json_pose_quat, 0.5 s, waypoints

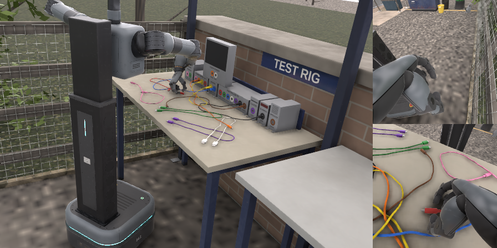R 514 -125 848, 8 -47 -88, -94 27 -22, 13, tips 17 26 108, 26 67 109, 6 44 75, -13 40 67. L 281 438 991, 5 47 -88, 97 18 15, 18, tips 17 -22 108, 26 -71 109, 6 -44 74, -13 -41 66. Base. Camera -1252 -1207 1568, 79 46 -41, 53 -85 7
{"right": {"position": [0.514, -0.125, 0.848], "rotation": [0.108, 0.565, -0.789, 0.218], "gripper": 0.013, "thumb": [0.017, 0.026, 0.108], "index": [0.026, 0.067, 0.109], "middle": [0.006, 0.044, 0.075], "ring": [-0.013, 0.040, 0.067]}, "left": {"position": [0.281, 0.438, 0.991], "rotation": [0.131, -0.606, -0.757, -0.206], "gripper": 0.018, "thumb": [0.017, -0.022, 0.108], "index": [0.026, -0.071, 0.109], "middle": [0.006, -0.044, 0.074], "ring": [-0.013, -0.041, 0.066]}, "base": [0.000, 0.000, 0.000]}

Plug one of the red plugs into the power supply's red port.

{"right": {"position": [0.514, -0.125, 0.839], "rotation": [0.105, 0.571, -0.784, 0.219], "middle": [0.006, 0.044, 0.074]}, "left": {"position": [0.281, 0.438, 0.992], "rotation": [0.128, -0.611, -0.753, -0.209]}}
